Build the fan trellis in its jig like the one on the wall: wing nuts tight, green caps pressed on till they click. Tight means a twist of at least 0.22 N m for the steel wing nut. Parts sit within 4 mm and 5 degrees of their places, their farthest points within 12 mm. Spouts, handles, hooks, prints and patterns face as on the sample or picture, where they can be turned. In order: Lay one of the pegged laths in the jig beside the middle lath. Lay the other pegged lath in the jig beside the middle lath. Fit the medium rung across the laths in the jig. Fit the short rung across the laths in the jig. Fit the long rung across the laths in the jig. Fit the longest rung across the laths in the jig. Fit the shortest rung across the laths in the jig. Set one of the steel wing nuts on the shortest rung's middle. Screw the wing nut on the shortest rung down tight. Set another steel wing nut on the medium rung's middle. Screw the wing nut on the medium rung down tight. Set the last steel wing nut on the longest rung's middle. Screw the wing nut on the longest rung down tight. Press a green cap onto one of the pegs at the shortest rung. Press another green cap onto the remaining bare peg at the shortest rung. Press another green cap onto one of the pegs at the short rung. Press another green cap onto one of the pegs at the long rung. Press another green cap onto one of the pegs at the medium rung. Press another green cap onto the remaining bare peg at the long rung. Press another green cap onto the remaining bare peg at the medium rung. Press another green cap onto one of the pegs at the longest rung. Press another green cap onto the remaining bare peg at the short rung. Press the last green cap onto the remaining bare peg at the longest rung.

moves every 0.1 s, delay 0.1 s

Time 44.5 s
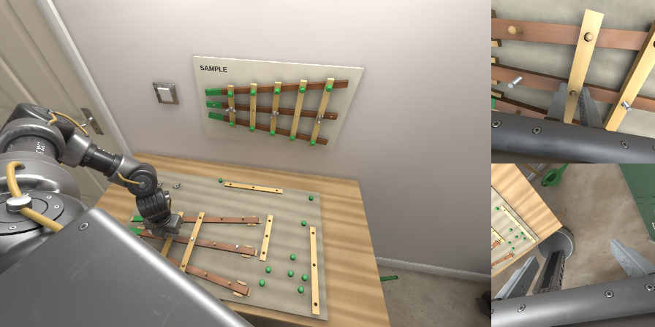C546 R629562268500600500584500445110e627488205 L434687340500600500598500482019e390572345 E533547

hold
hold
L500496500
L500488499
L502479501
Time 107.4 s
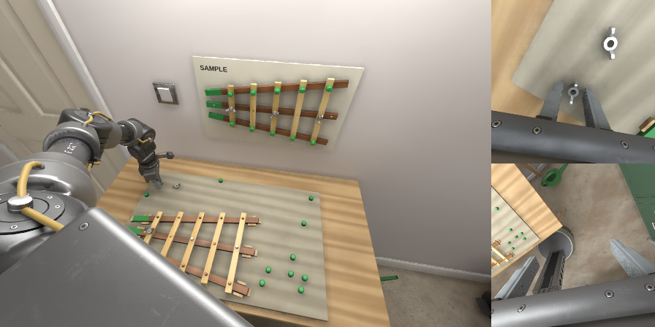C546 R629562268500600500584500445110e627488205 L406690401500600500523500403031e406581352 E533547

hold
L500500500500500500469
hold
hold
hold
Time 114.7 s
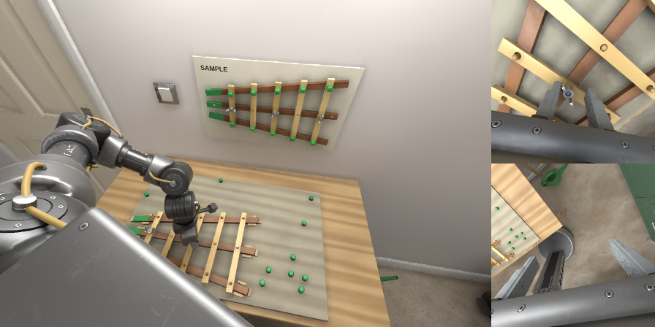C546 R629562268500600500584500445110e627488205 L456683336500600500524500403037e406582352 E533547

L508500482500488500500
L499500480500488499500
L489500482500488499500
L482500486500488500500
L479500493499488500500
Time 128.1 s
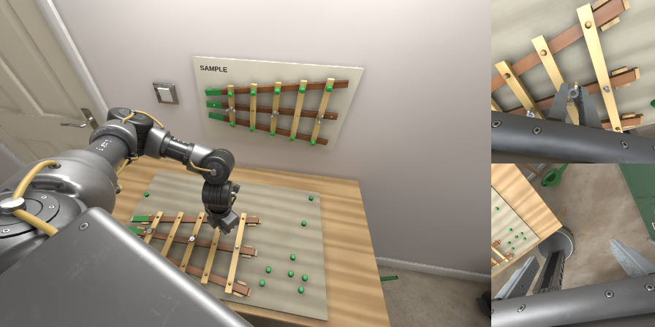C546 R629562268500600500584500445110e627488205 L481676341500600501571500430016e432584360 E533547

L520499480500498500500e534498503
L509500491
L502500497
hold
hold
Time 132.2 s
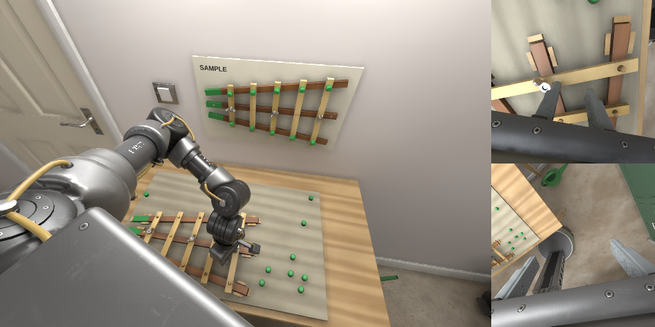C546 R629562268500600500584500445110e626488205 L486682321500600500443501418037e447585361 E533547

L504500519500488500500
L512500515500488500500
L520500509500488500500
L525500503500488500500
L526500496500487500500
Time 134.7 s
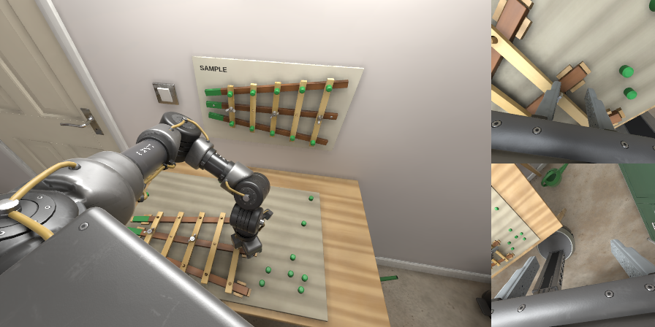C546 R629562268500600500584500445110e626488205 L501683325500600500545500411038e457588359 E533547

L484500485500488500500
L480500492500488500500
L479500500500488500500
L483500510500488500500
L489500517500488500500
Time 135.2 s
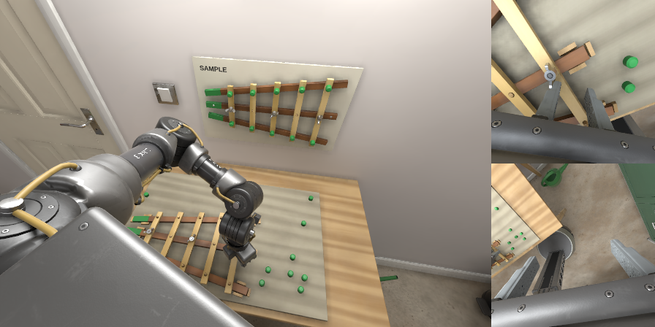C546 R629562268500600500584500445110e626488205 L494683320501600500563500422037e452590359 E533547

L498500522500488501500
L506500524500487501500
L515500522500487500500e507493503
L520500517500488500500
L523500509500489500500
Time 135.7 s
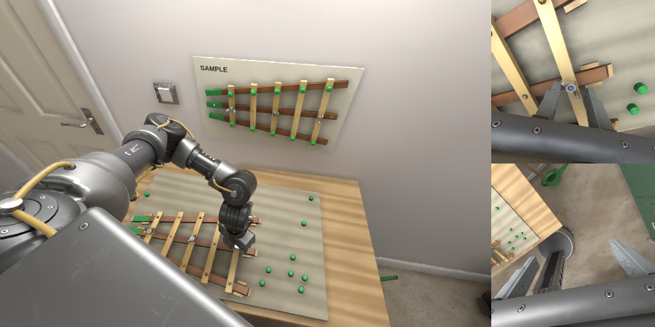C546 R629562268500600500584500445110e627488205 L494683329500600500578500438037e448588360 E533547

L521499500500488500500
L517499491501488499500
L511499484501488499500
L503500479500488500500
L495500479500488500500
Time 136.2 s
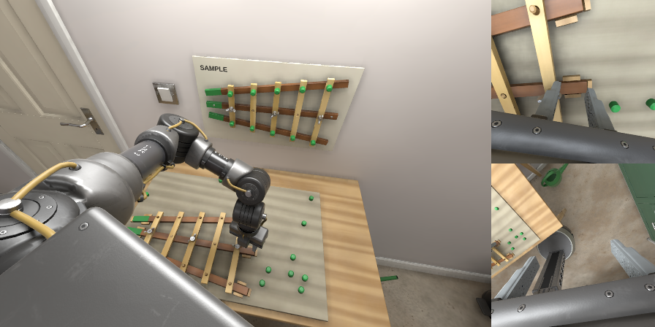C546 R629562268500600500584500445110e627488205 L503683329500600501589500455038e456589359 E533547

L488500482499488500500
L482500488499488500500
L480500499500487500500
L482501508500488500500
L486501517500488500500
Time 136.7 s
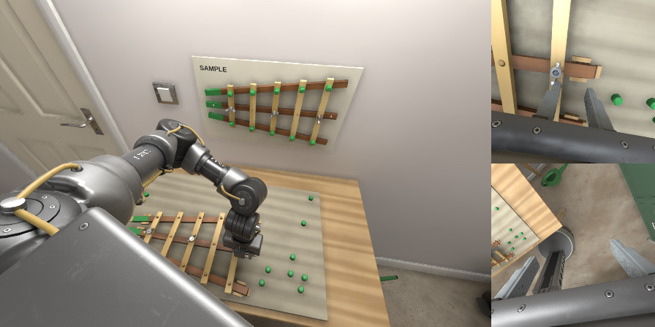C546 R629562268500600500584500445110e626488205 L497682322500600500597500475036e453591358 E533547

L490501522500485500500
L494504517500471500500
L496508508500459500463
L498507501500468500500
hold
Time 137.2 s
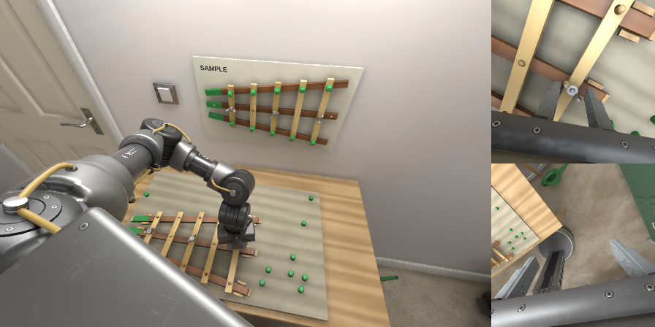C546 R629562268500600500584500445110e627488205 L493684329500600500599499517037e444592358 E533547

hold
hold
hold
L500500500500504500500e503496502
L500500500500523500500
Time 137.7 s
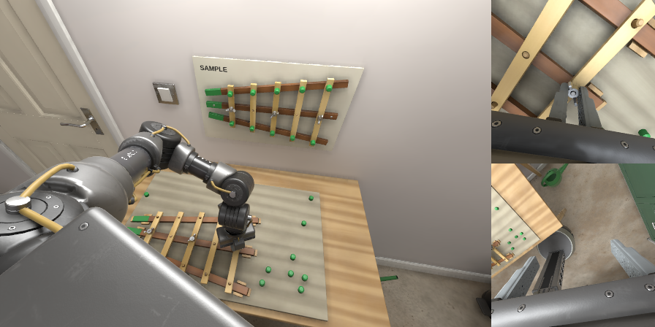C546 R629562268500600500584500445110e627488205 L493685329500600500596500528016e444593358 E533547

L500500500500545500500
L500500500500558500500
L500500500500560500500
L500500500500560500500
L500500500500561500500e508491504
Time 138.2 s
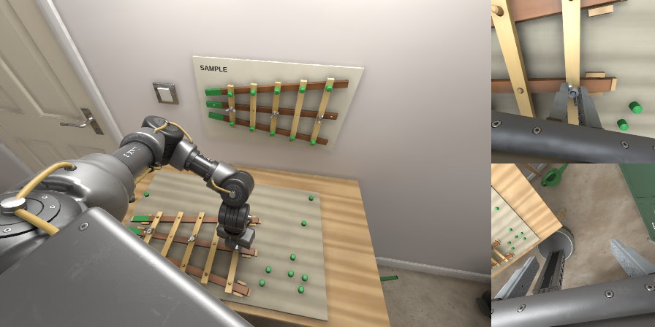C546 R629562268500600500584500445110e627488205 L493685329500600500591500459016e445590359 E533547

L500500500501560500500
L500500500501560500500
L500500500500561500500
L500500500500556500500
L500500500500538500500
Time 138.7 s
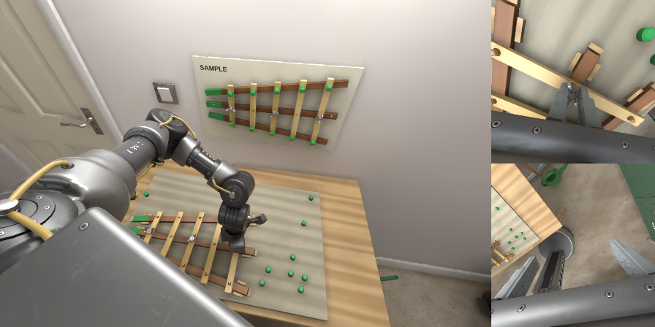C546 R629562268500600500584500445110e626488205 L493685329500600500500500400016e448586361 E533547

hold
hold
hold
L500500500500503500526
hold
hold
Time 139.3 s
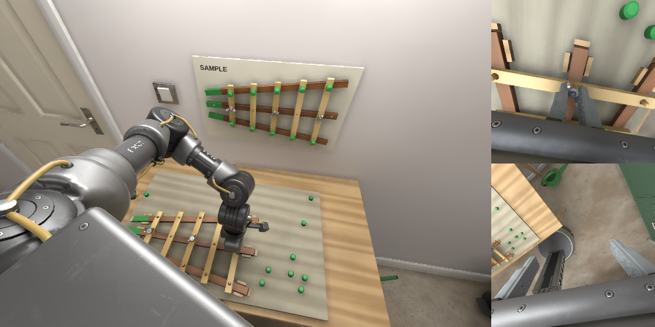C546 R629562268500600500584500445110e626488205 L493685329500600500478500402016e449585361 E533547

hold
hold
hold
L500496500
L500489500
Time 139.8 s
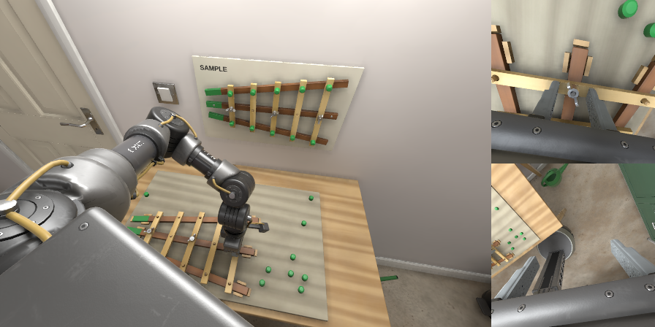C546 R629562268500600500584500445110e626488205 L493685329500600500476500403042e449585361 E533547

L504481498500500500489e508486504
L511475492
L526478484
L541488474500499501500
L550499468
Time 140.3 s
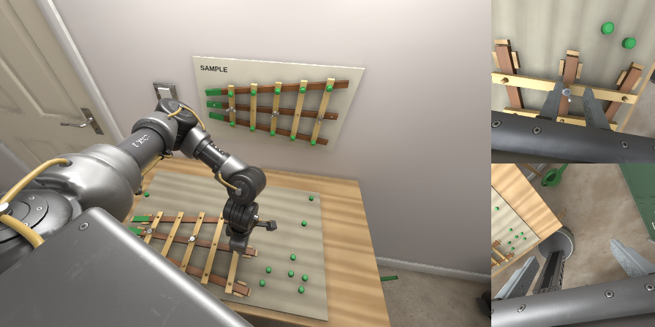C546 R629562268500600500584500445110e627488205 L500676325501600500476500403031e456580362 E533547

L549506468
L538511475500499500500
L524513484
L510512493
hold
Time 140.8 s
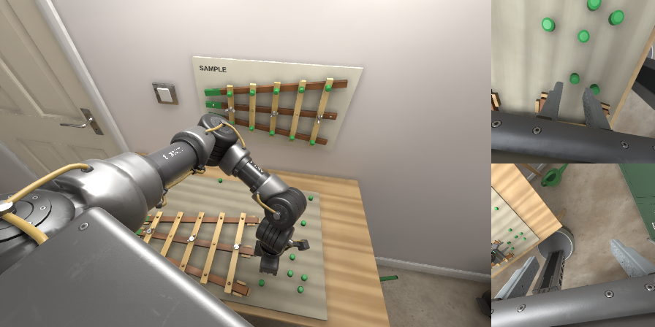C546 R629563268500600500584500445110e626488205 L517679313500600500478500402031e480586355 E533547

hold
hold
hold
L501505500
L500511500
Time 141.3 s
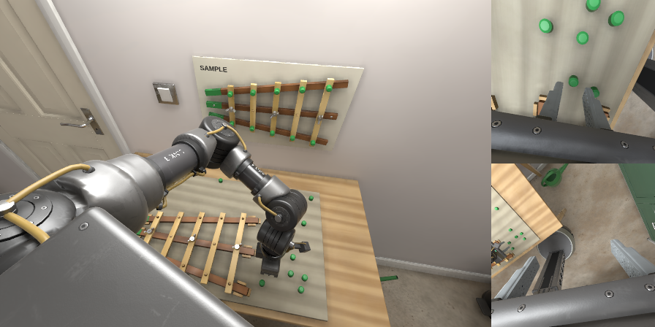C546 R629562268500600500584500445110e627488205 L518681313500600500478500402031e481587353 E533547

L500517500
L500519500
L500518500
L499514499
L500507499
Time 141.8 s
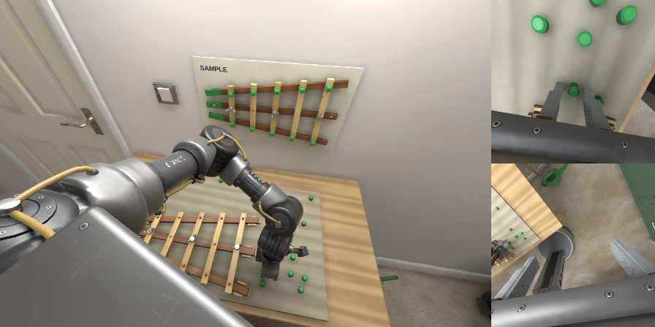C546 R629562268500600500584500445110e627488205 L519689312500600500478500402031e480592351 E533547

hold
hold
L499500500500500500469
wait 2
L500500500
hold
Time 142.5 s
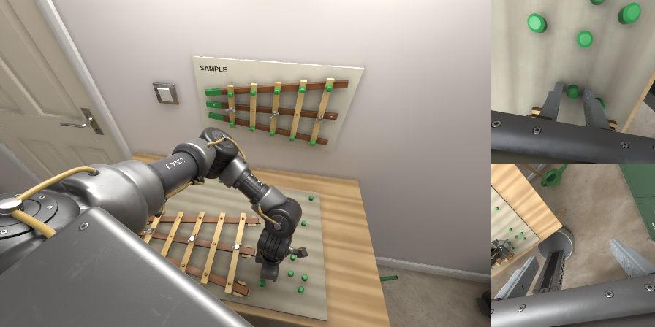C546 R629562268500600500584500445110e627488205 L519690312500600500478500402031e480593351 E533547

hold
hold
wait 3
L500492500
L500483500e504487505
L499473501e504480508
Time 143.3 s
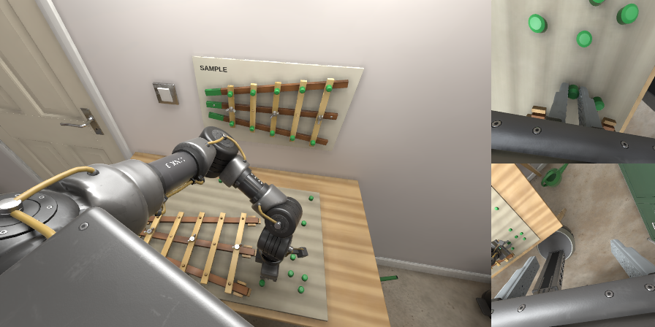C546 R629562268500600500584500445110e627488205 L519688312500600500478500402016e480593351 E533547

L494468501e501477510
L477471503
L458479506
L442491508
L435498510
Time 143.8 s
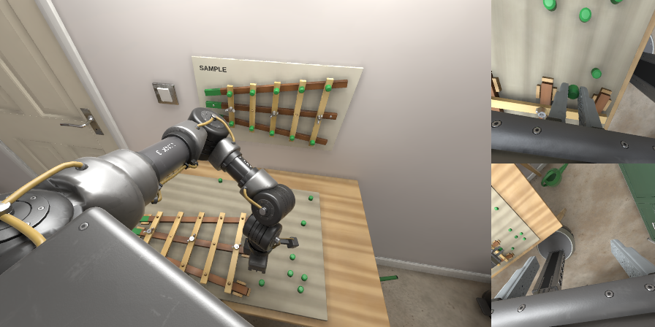C546 R629562268500600500584500445110e626488205 L507676314500600500478501402016e474583357 E533547

L432501510
L433501509
L433501508
L435501508e417491494
L434501509e414486486
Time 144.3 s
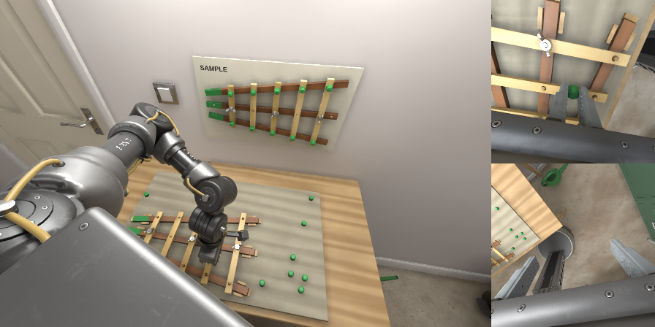C546 R629562268500600500584500445110e627488205 L477676319500600500478500402016e440583361 E533547

L433501510
L433501510
L433500509
L434500509
L434500510
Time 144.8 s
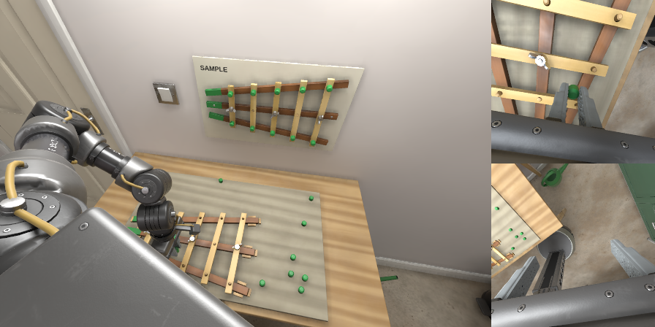C546 R629562268500600500584500445110e627488205 L441676324500600500478500402016e396574349 E533547

L438500509
L443500508
L458500506
L472500504
L488500503
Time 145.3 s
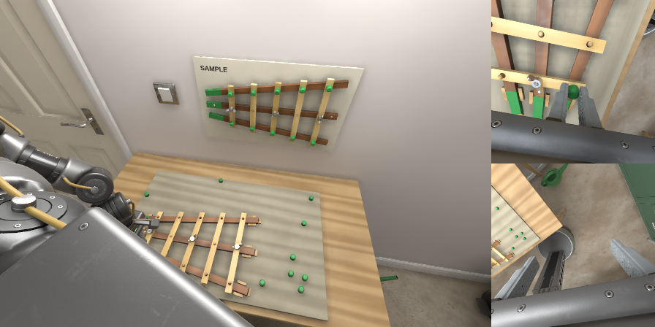C546 R629562268500600500584500445110e627488205 L414676328500600500478500402016e372560329 E533547

L496500501
hold
hold
hold
L500506499
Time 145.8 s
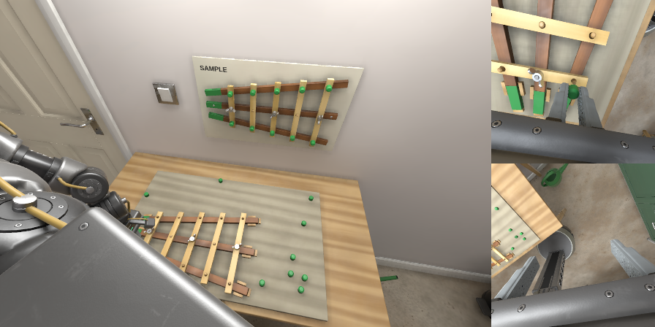C546 R629562268500600500584500445110e627488205 L411676329500600500478500402016e370558327 E533547

L500512499
L500517498
L500517499
L501516500
L500514500
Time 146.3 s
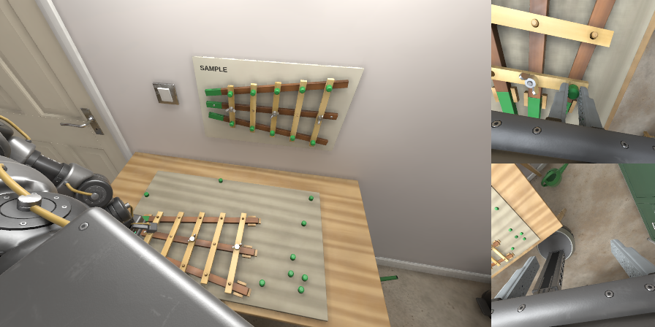C546 R629562268500600500584500445110e627488205 L411683328500600500478500402016e373562330 E533547

L500512499
L500512499
L500512499
hold
hold
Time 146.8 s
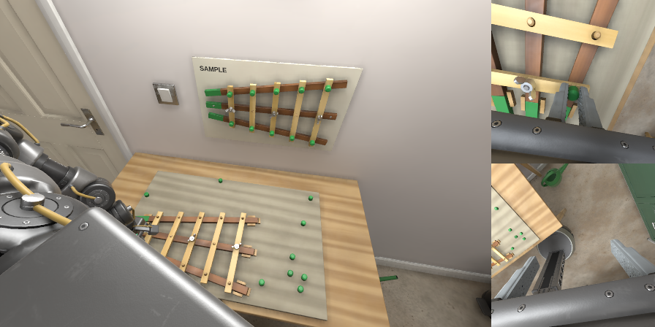C546 R629563268500600500584500445110e626488206 L411686329500600501478501402016e374564332 E533547

hold
hold
L500506500
L500503500
L500499500
L500496500
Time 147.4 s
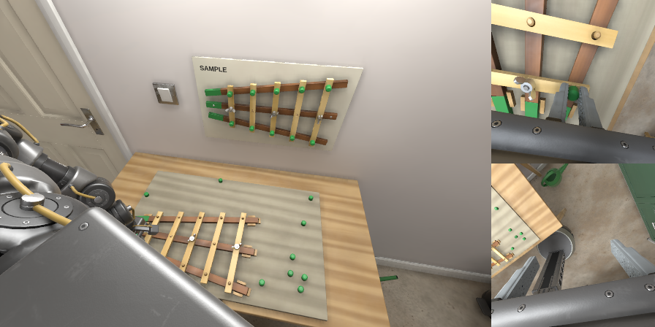C546 R629562268500600500584500445110e626488205 L411686328500600500478500402016e374564332 E533547

L500495500
hold
hold
hold
hold
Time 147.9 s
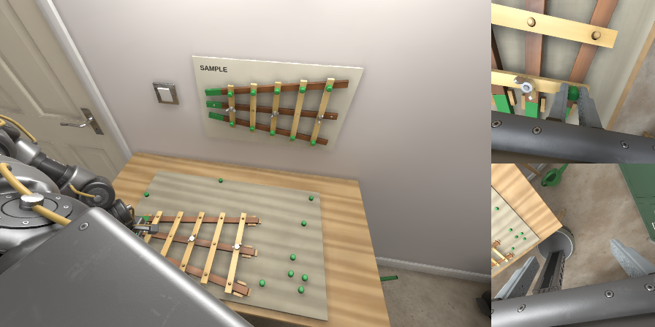C546 R629562268500600500584500445110e627488205 L412685328500600500478500402016e374563331 E533547

L500502500
L500504500500500499515
hold
hold
L501501500
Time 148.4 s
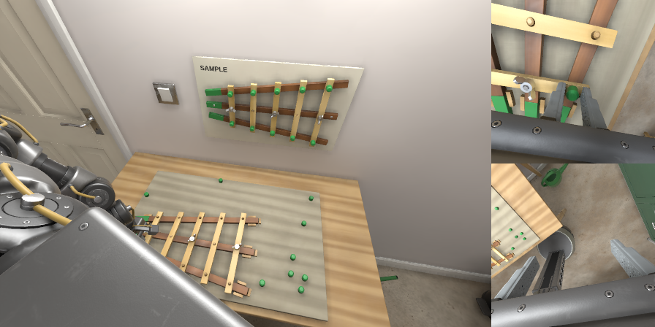C546 R629562268500600500584500445110e627488205 L411686328500600500478500402031e374564331 E533547

L500500500
L500493500
L499484502
L497476511500499500500
L493473523500497500500
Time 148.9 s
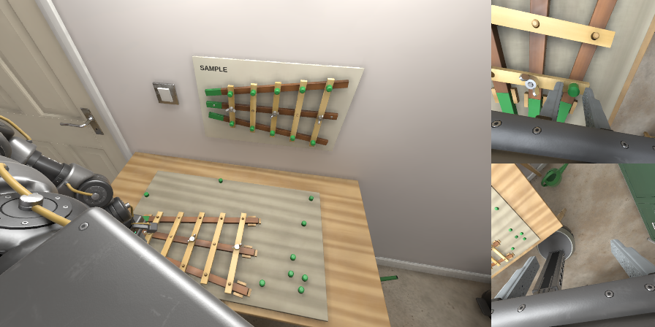C546 R629562268500600500584500445110e627488205 L411682329500600500478500402031e373562330 E533547

L489482542500490500500
L485493557500483500500
L483500567500477500500
L483501569500475500500
L483500568500473500500
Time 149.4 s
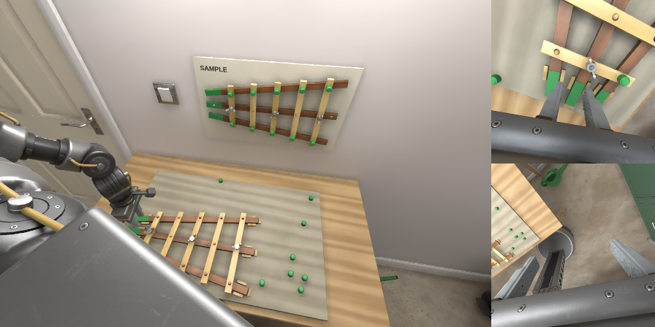C546 R629562268500600500584500445110e627488205 L405676354501600500503500400031e372558329 E533547

L483500565500474501500e521509524
L484503562500477501500e526511526
L486507556501481501500e529513527
L490513539501487500500
L494514523501493501500
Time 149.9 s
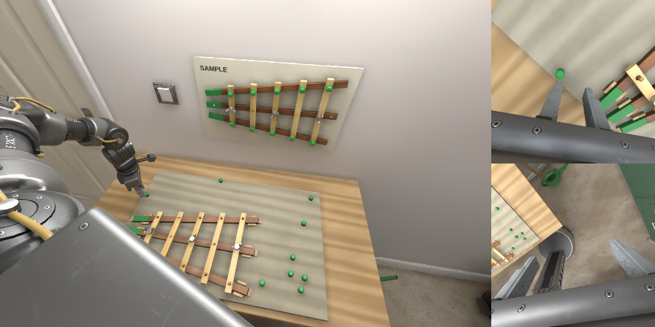C546 R629562268500600500584500445110e627488205 L398677382501600500540499408031e383564341 E533547

L497510508
hold
L498500499500500500500
L499500499
hold
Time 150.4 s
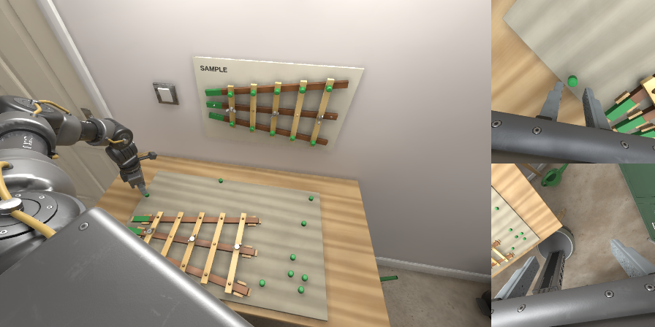C546 R629562268500600500584500445110e627488205 L396681388500600500546500411031e388567345 E533547

hold
L500506500
L500511500
L500517500
L500519500
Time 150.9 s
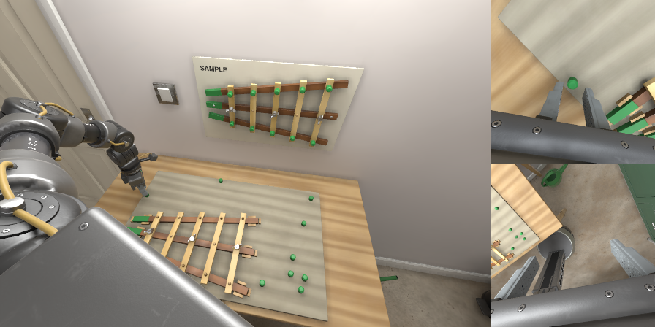C546 R629562268500600500584500445110e627488205 L396683388500600500546500411031e389569345 E533547

L500518500
L501514500
L500507500
hold
hold
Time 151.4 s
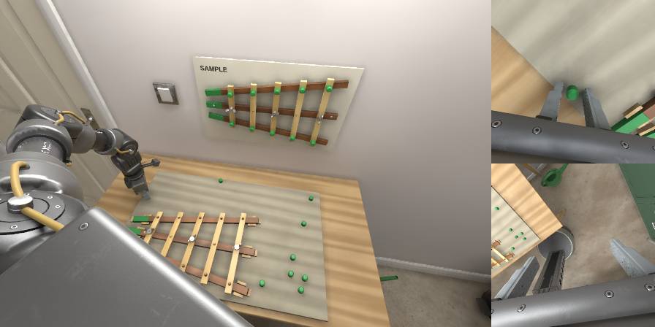C546 R629562268500600500584500445110e627488205 L396691388500600500546500411031e393574346 E533547

L500500500501500500469
L500500500
L500500500500500500500
hold
hold
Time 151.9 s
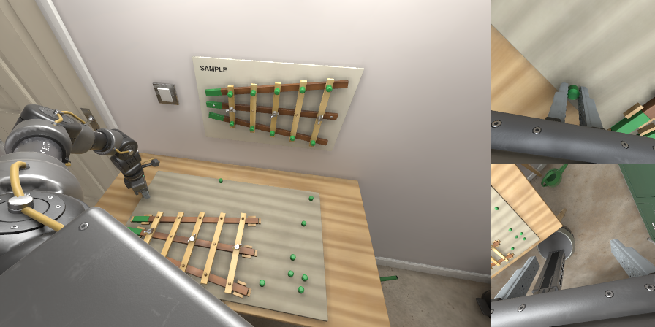C546 R629562268500600500584500445110e627488205 L396691388500600500546500411017e393574346 E533547

hold
L500493500
L500485500
L500475499
L502470496
L510471485
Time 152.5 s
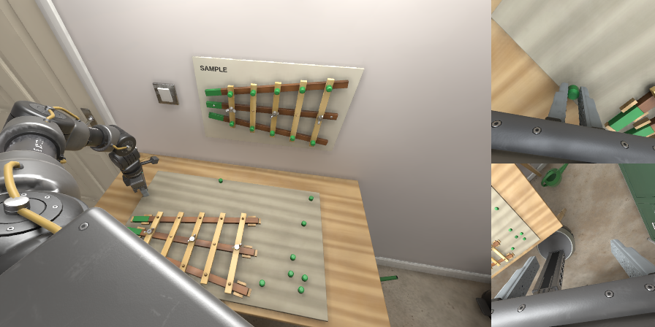C546 R629562268500600500584500445110e627488205 L396685388500600500546500411017e390570345 E533547

L521477472
L530488459
L535496453
L534501453
L531502457
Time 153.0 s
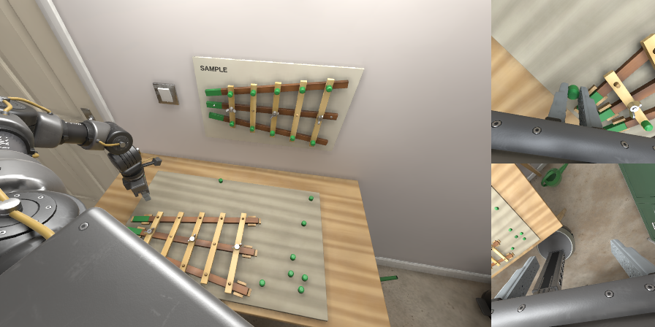C546 R629562268500600500584500445110e627488205 L407676374500600501545501411017e381563339 E533547

L523502468
L515501480
L507500491
hold
hold
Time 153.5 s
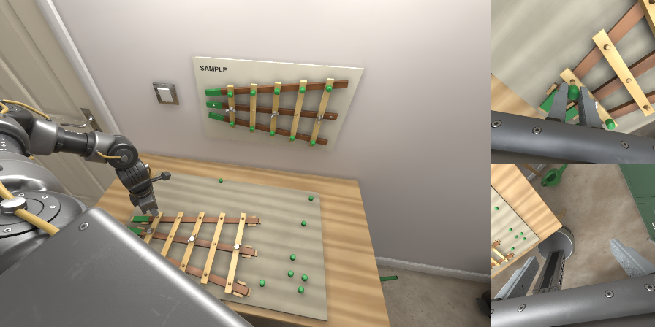C546 R629562268500600500584500445110e627488205 L417677359500600500545500411017e380563337 E533547

hold
L499506500
L499512500
L500517500
L500518500
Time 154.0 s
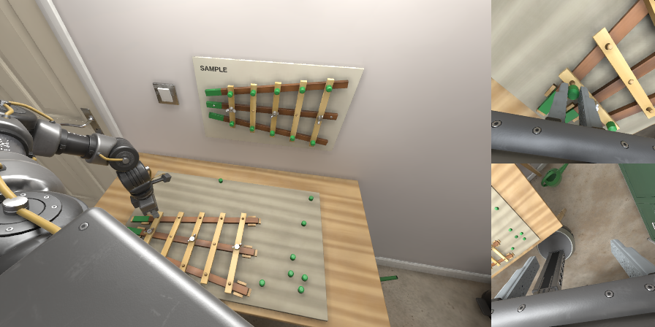C546 R629562268500600500584500445110e627488205 L417680359500600500546500411017e380564338 E533547

L500517500
L500514500e508505507
L500512500e507504506
L500512500
L500511500
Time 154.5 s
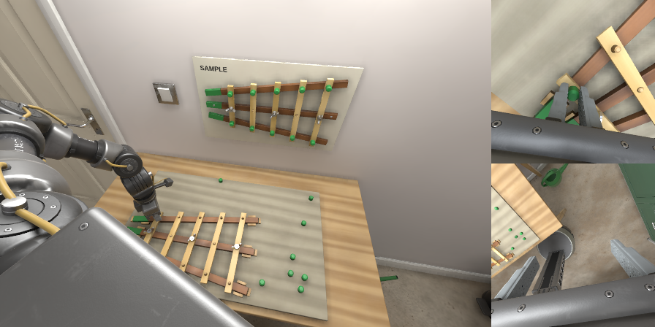C546 R629562268500600500584500445110e626488206 L417686360500600501546500411016e383567341 E533547

hold
hold
L500507500
L499503500
L499499500
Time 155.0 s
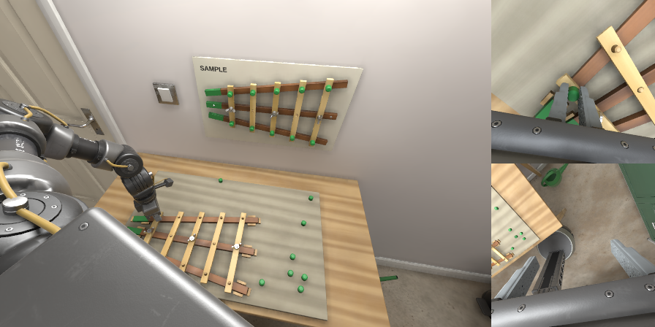C546 R629562268500600500584500445110e626488206 L417686360500600500546500411016e384567341 E533547

L500496500
L500495500
hold
hold
hold
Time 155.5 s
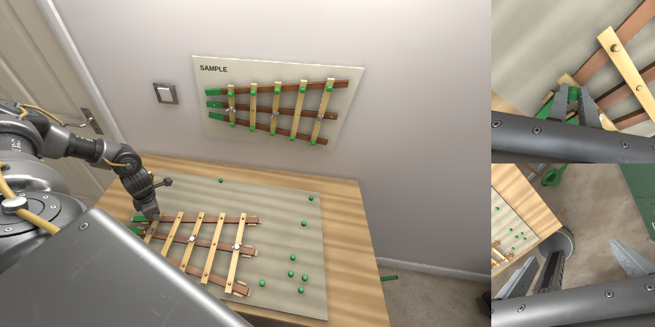C546 R629562268500600500584500445110e627488205 L417684359500600500545500411016e383566340 E533547

hold
L500497500
L500495500
L500497500
L500503500
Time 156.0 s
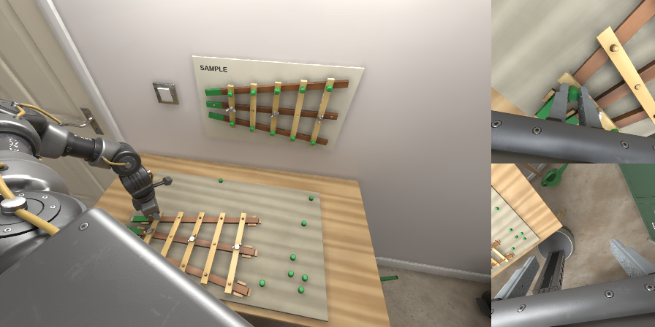C546 R629562268500600500584500445110e627488205 L417683359500600500546500411016e383565340 E533547

L501507500
L501507500500500500514
L500505500
hold
hold
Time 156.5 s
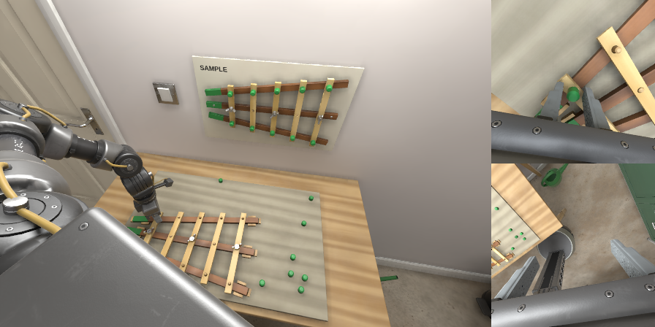C546 R629562268500600500584500445110e627488205 L417686359500600500546500411030e384567340 E533547

L499499499
L500495499
L500490500
L500487501
L500487500
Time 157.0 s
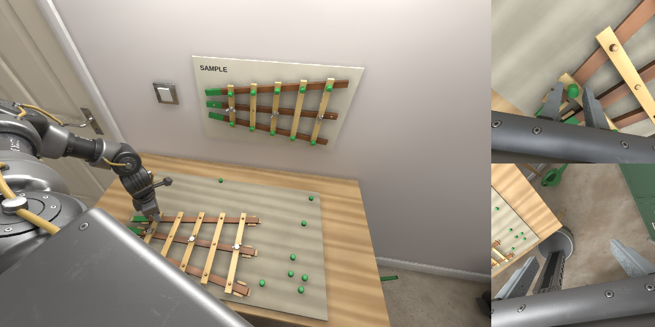C546 R629562268500600500584500445110e627488205 L417683359500600500546500411030e383566340 E533547

L500492499
hold
L500499500
L500500500500500500470
L500500500
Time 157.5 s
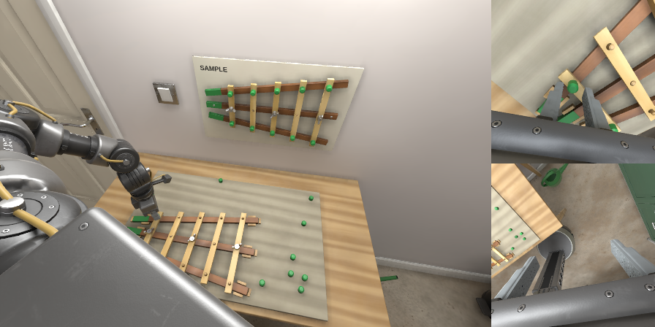C546 R629562268500600500584500445110e627488205 L417680359500600500546500411030e381564339 E533547

hold
hold
hold
hold
L500501500
L500505500
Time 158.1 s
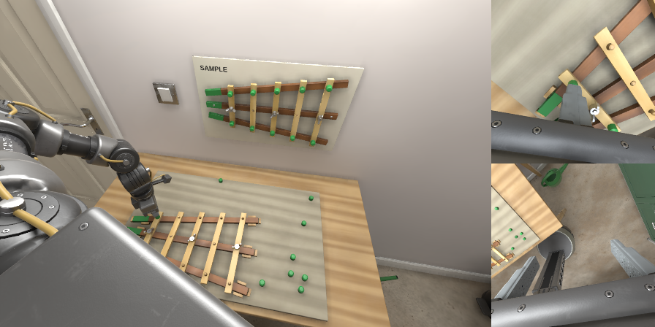C546 R629562268500600500584500445110e627488205 L417680359500600500546500411000e381564339 E533547

L500510500
L500512500
L500515500
L500516500
hold
